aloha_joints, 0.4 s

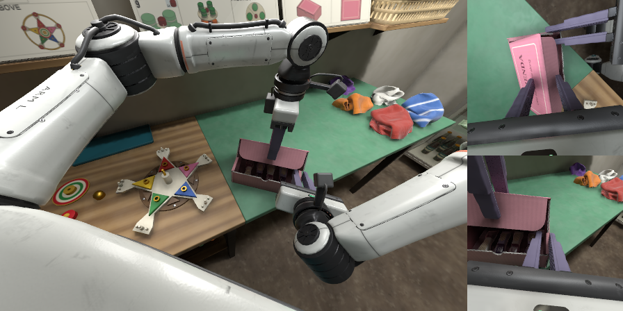R joints 107 9 -134 136 -154 95 143, 455 -80 892, 88 1 -48, 0 -100 -3, 16. L joints 100 12 -91 79 100 -93 -19, 482 14 950, 0 0 -100, -100 -5 0, 47. Torso joints 313. Base. Head 18 49. Camera 144 25 1279, 63 21 -75, 32 -95 0
[1.748, 0.203, -1.592, 1.387, 1.742, -1.619, -0.338, 0.37, 1.867, 0.159, -2.330, 2.365, -2.691, 1.653, 2.502, 0.13, 0.313, 0.000, 0.000, 0.000, 0.321, 0.848]

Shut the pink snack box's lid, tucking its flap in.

[1.744, 0.207, -1.597, 1.390, 1.733, -1.611, -0.335, 0.37, 2.017, 0.563, -2.220, 2.270, -2.316, 1.120, 2.114, 0.00, 0.313, 0.000, 0.000, 0.000, 0.320, 0.848]
